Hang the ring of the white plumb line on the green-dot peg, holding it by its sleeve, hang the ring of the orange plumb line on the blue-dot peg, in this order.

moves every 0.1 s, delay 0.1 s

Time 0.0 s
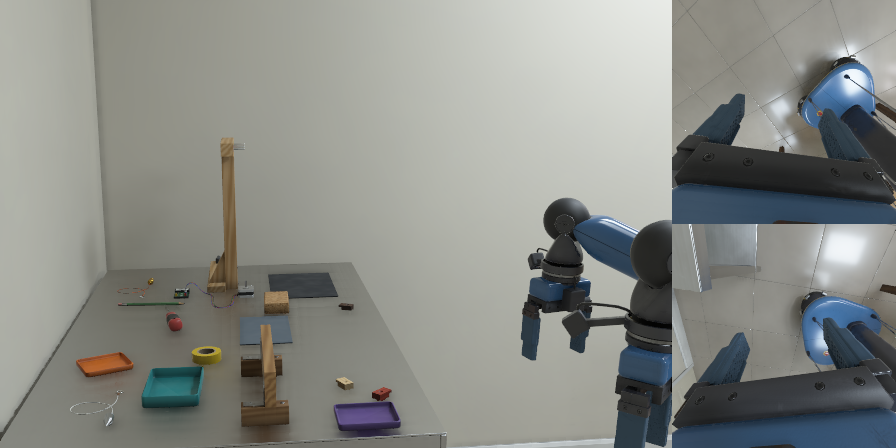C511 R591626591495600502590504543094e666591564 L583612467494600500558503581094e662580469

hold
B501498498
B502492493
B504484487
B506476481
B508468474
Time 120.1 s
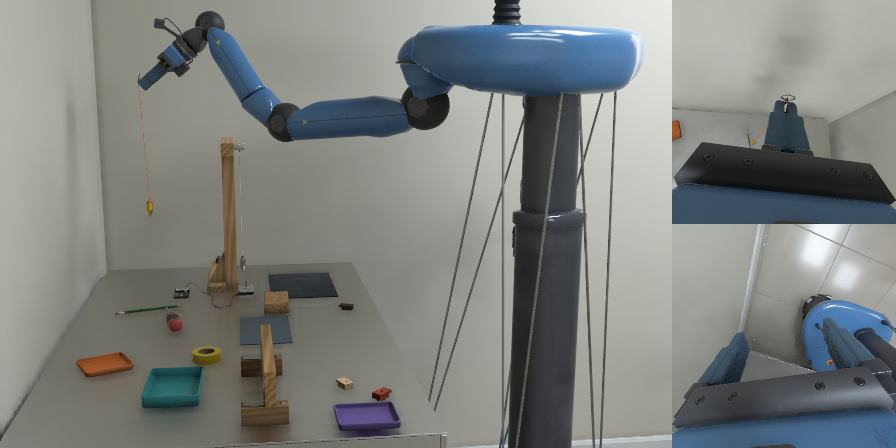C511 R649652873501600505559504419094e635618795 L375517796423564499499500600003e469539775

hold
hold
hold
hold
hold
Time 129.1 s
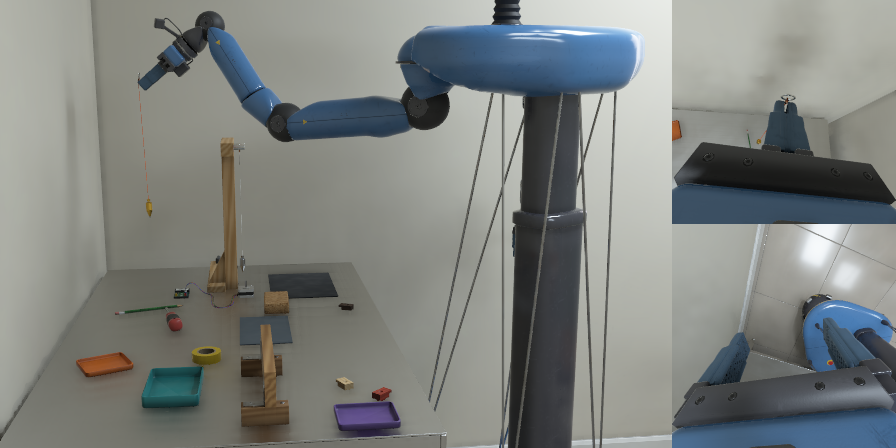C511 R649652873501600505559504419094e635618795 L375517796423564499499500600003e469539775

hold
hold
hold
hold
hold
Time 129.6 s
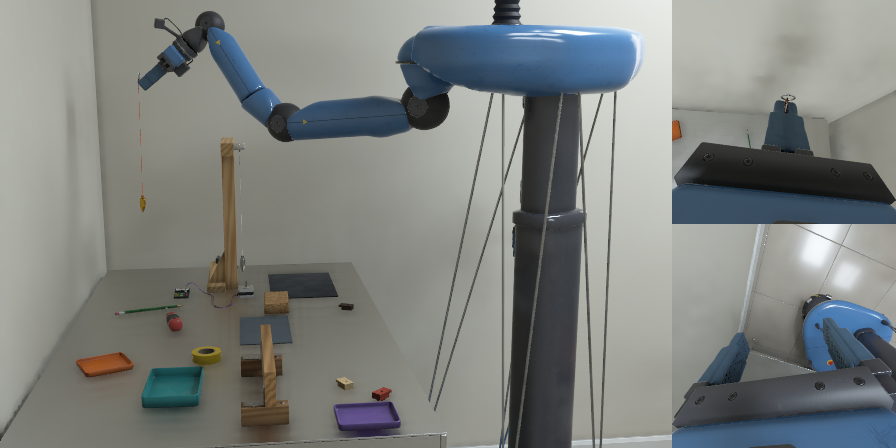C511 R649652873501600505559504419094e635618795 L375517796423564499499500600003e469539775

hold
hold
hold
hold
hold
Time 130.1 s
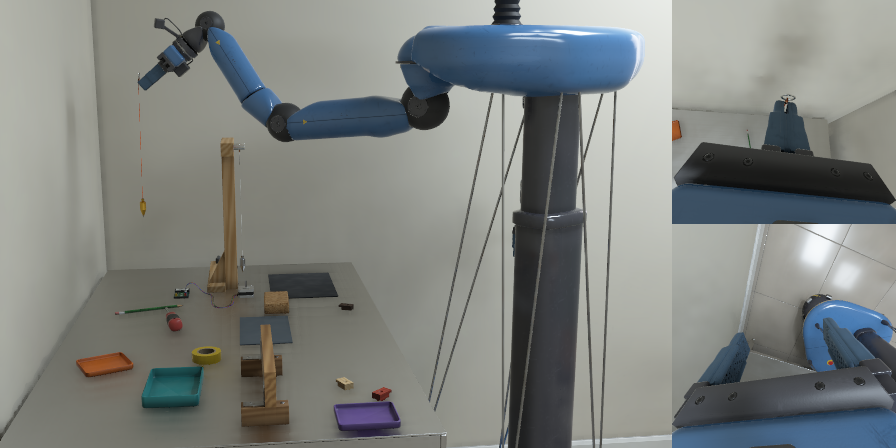C511 R649652873501600505559504419094e635618795 L375517796423564499499500600003e469539775

hold
hold
hold
hold
hold
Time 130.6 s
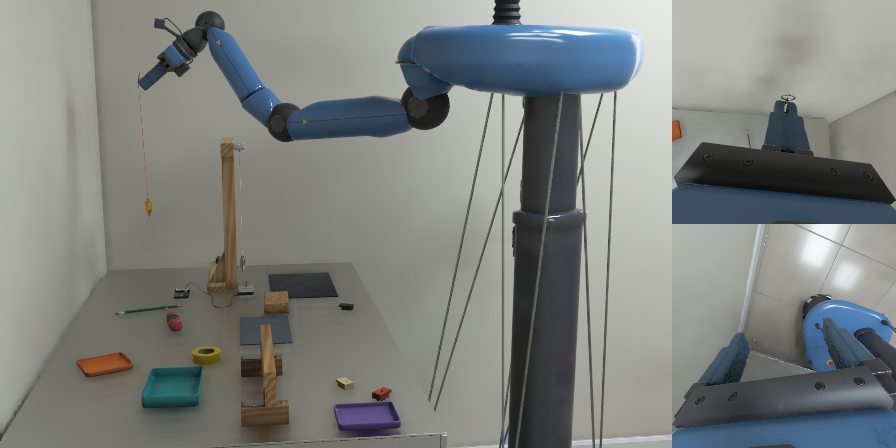C511 R649652873501600505559504419094e635618795 L375517796423564499499500600003e469539775

hold
hold
hold
hold
hold
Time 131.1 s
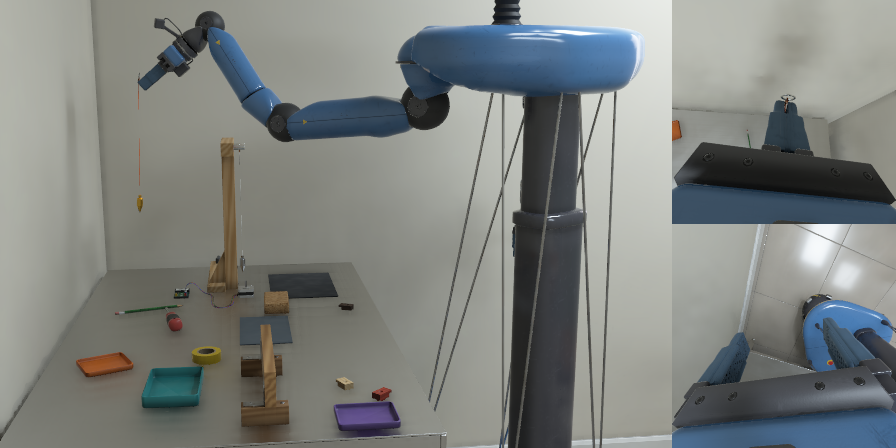C511 R649652873501600505559504419094e635618795 L375517796423564499499500600003e469539775

hold
hold
hold
hold
hold
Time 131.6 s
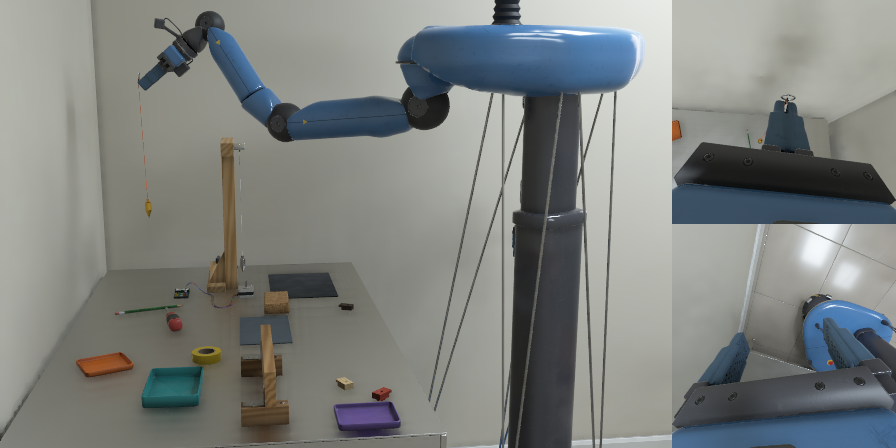C511 R649652873501600505559504419094e635618795 L375517796423564499499500600003e469539775

hold
hold
hold
hold
hold
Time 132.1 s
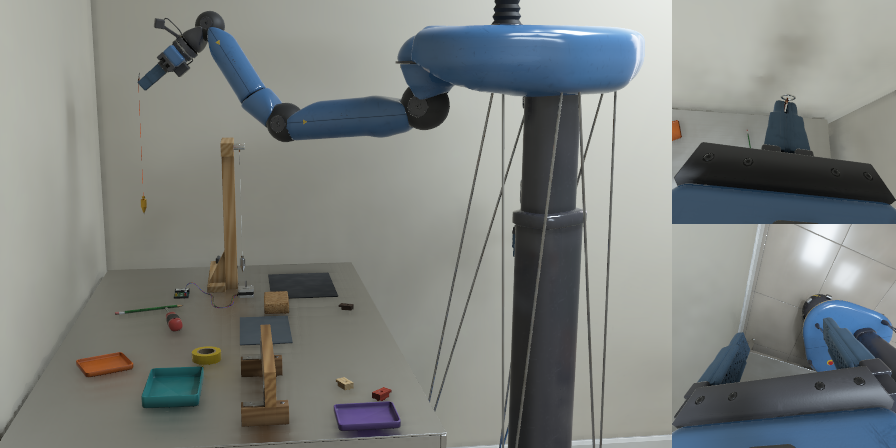C511 R649652873501600505559504419094e635618795 L375517796423564499499500600003e469539775

hold
hold
hold
hold
hold
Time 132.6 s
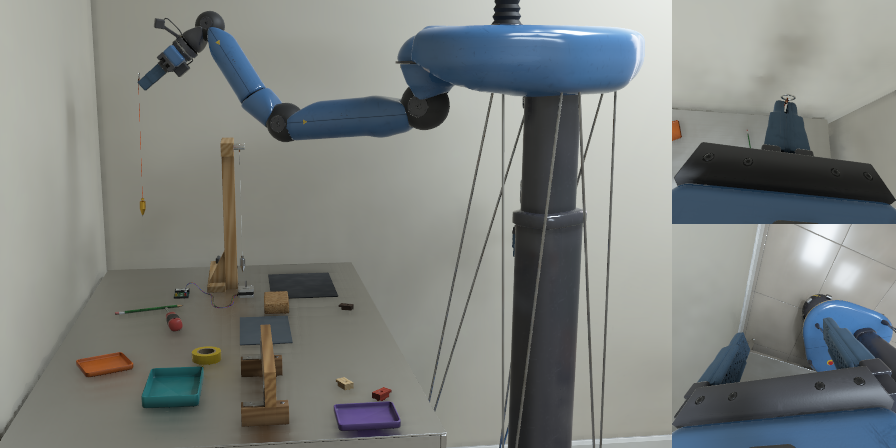C511 R649652873501600505559504419094e635618795 L375517796423564499499500600003e469539775

hold
hold
hold
hold
hold
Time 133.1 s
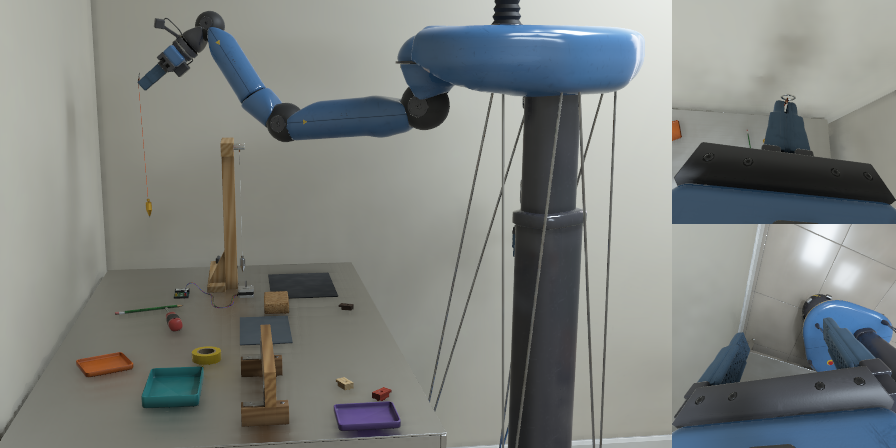C511 R649652873501600505559504419094e635618795 L375517796423564499499500600003e469539775

hold
hold
hold
hold
hold
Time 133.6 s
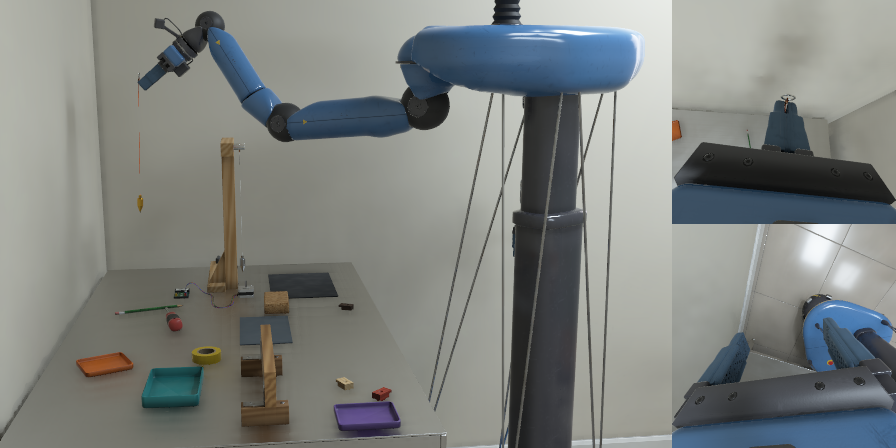C511 R649652873501600505559504419094e635618795 L375517796423564499499500600003e469539775

hold
hold
hold
hold
hold
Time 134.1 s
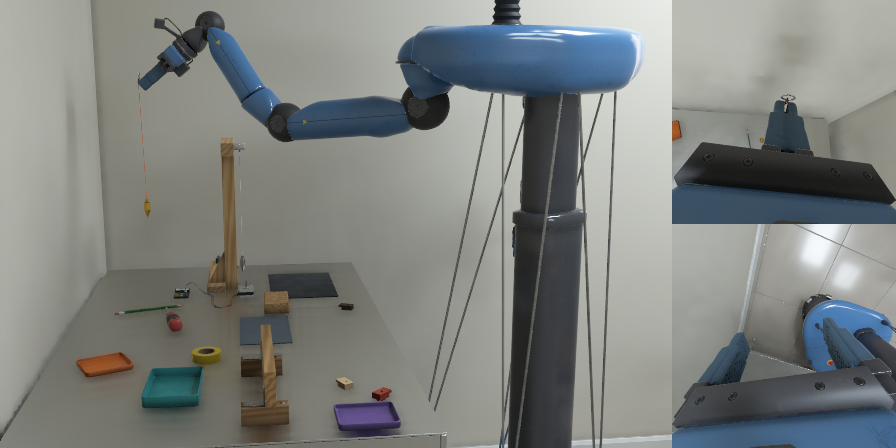C511 R649652873501600505559504419094e635618795 L375517796423564499499500600003e469539775

hold
hold
hold
hold
hold
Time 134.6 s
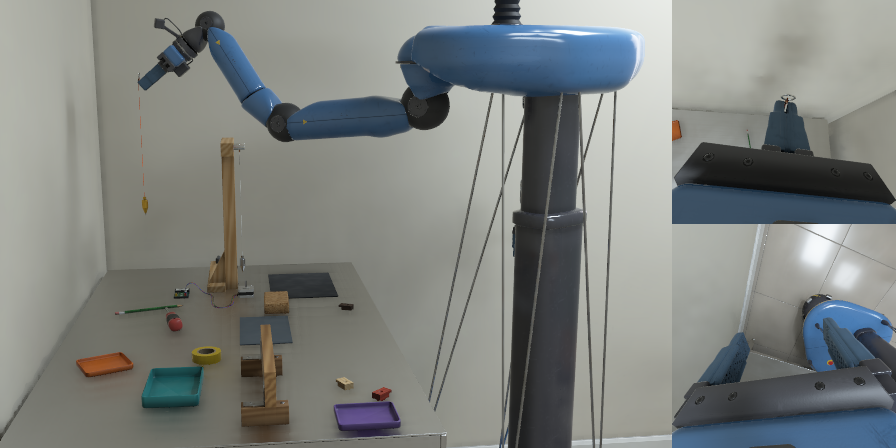C511 R649652873501600505559504419094e635618795 L375517796423564499499500600003e469539775

hold
hold
hold
hold
hold
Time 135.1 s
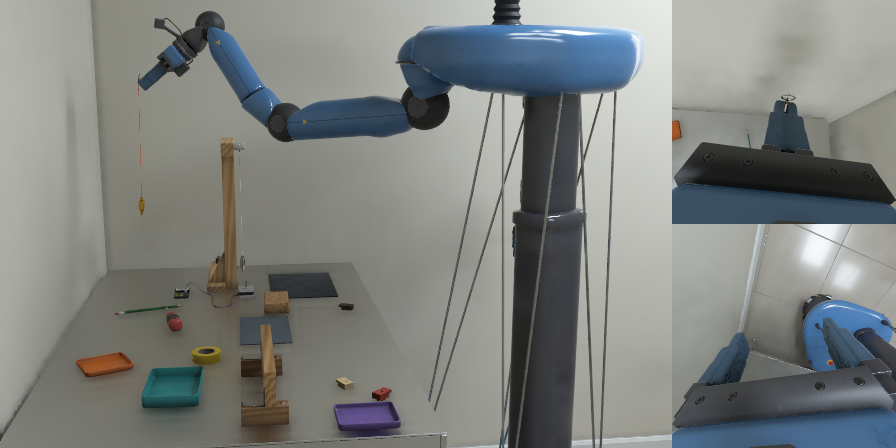C511 R649652873501600505559504419094e635618795 L375517796423564499499500600003e469539775

hold
hold
hold
hold
hold
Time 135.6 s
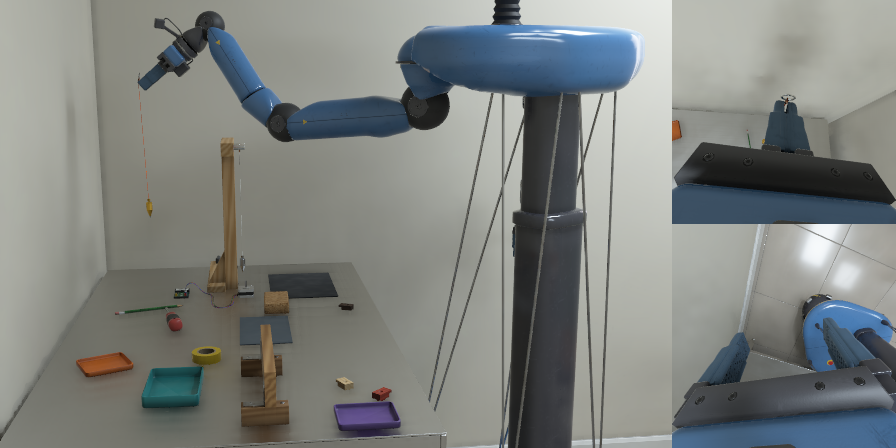C511 R649652873501600505559504419094e635618795 L375517796423564499499500600003e469539775

hold
hold
hold
hold
hold
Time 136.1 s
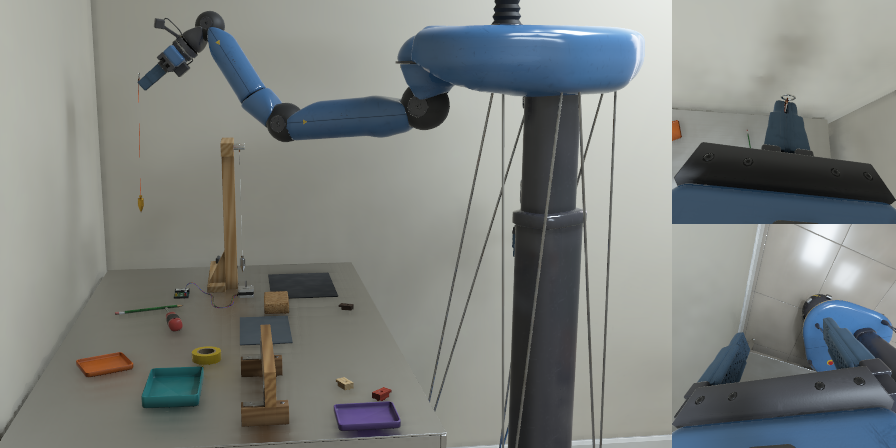C511 R649652873501600505559504419094e635618795 L375517796423564499499500600003e469539775

hold
hold
hold
hold
hold
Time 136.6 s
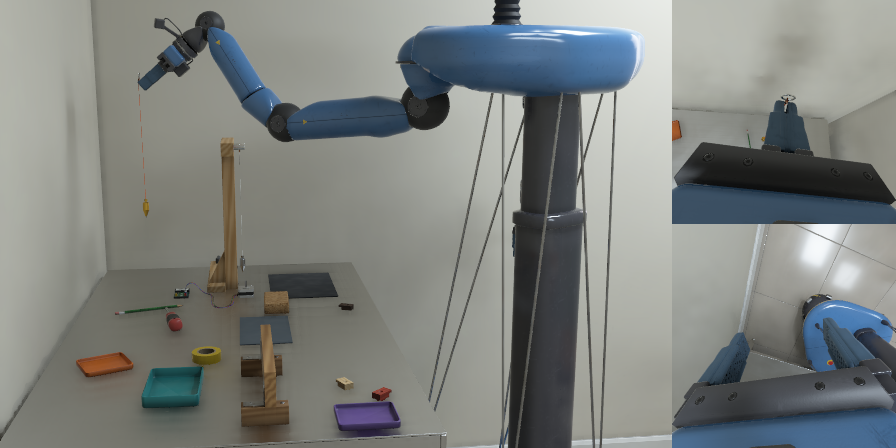C511 R649652873501600505559504419094e635618795 L375517796423564499499500600003e469539775

hold
hold
hold
hold
hold
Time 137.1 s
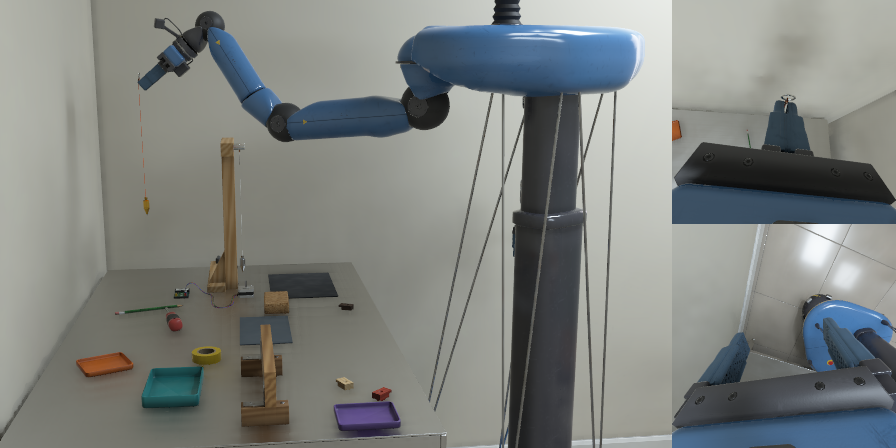C511 R649652873501600505559504419094e635618795 L375517796423564499499500600003e469539775

hold
hold
hold
hold
hold
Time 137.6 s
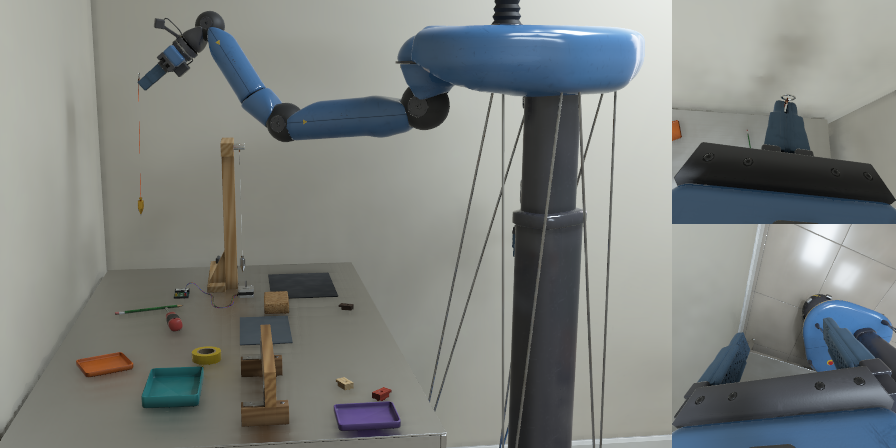C511 R649652873501600505559504419094e635618795 L375517796423564499499500600003e469539775

hold
hold
hold
hold
hold
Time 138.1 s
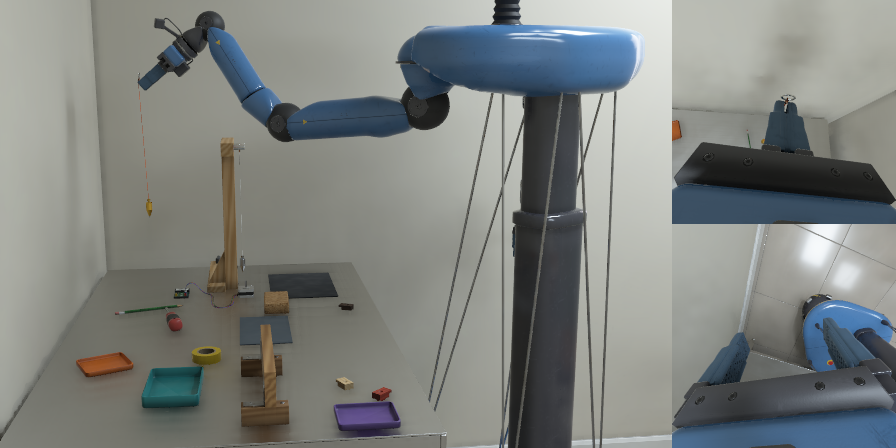C511 R649652873501600505559504419094e635618795 L375517796423564499499500600003e469539775

hold
hold
hold
hold
hold
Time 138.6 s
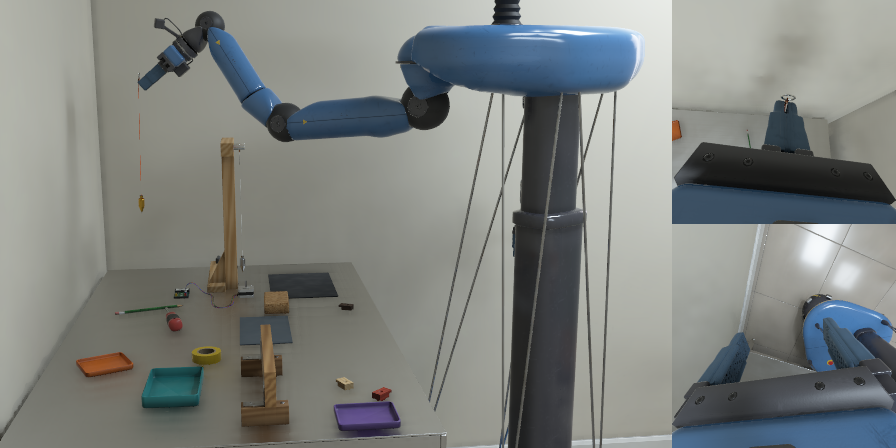C511 R649652873501600505559504419094e635618795 L375517796423564499499500600003e469539775

hold
hold
hold
hold
hold
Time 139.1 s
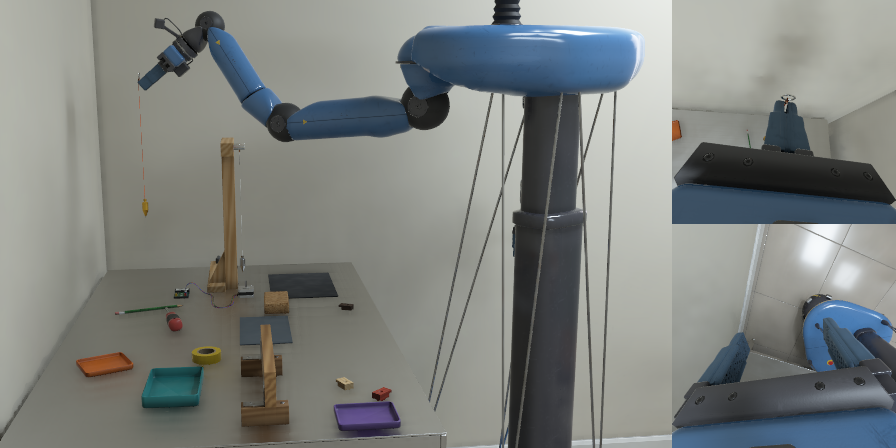C511 R649652873501600505559504419094e635618795 L375517796423564499499500600003e469539775

hold
hold
hold
hold
hold
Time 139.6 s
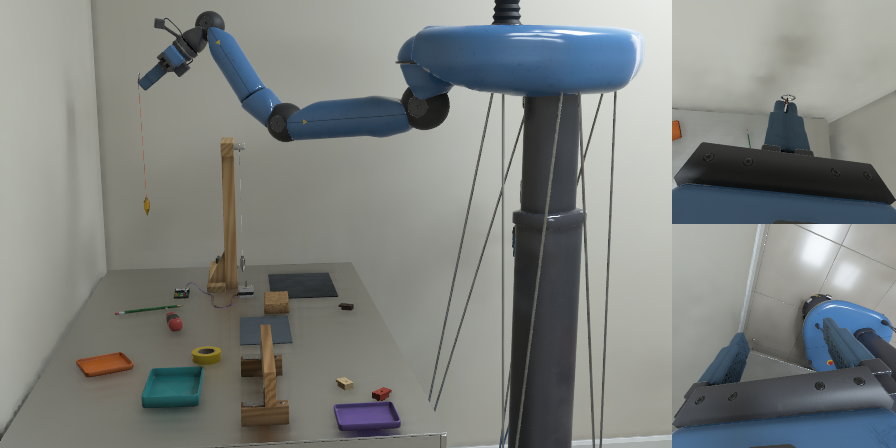C511 R649652873501600505559504419094e635618795 L375517796423564499499500600003e469539775

hold
hold
hold
hold
hold
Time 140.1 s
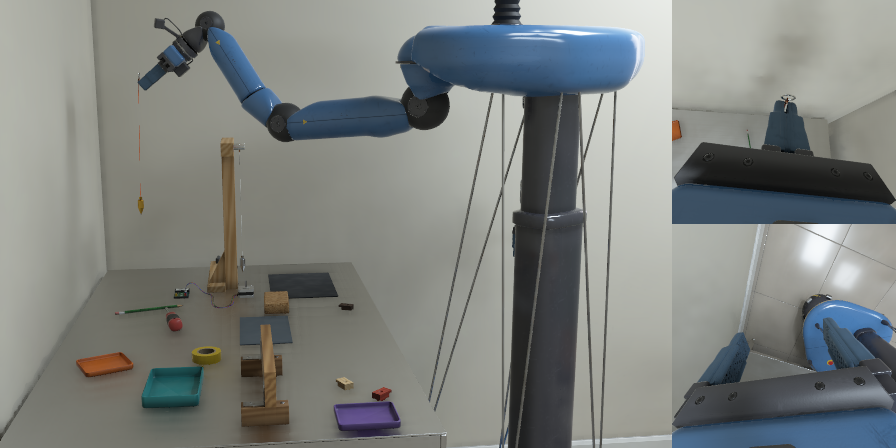C511 R649652873501600505559504419094e635618795 L375517796423564499499500600003e469539775

L504501497500500502500
L510503493501499504500
L515506489503498504500
L519507487503498504500
L521507486503498505500
